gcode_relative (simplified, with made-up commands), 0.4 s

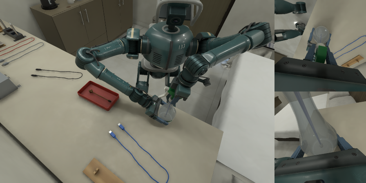R 423 4 36, 24 85 -47, 96 -27 -1, 91. L 422 3 188, -4 -14 -99, 98 -18 -2, 33. Base. Camera 815 -160 704, -63 -1 -77, -5 100 3

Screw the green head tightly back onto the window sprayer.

T1 G91 G1 X0.0 Y0.0 Z0.0 A0.0 B0.0 C0.0 S84.7
T2 G91 G1 X-0.4 Y-0.7 Z-10.9 A-0.7 B0.0 C0.0 S0.3
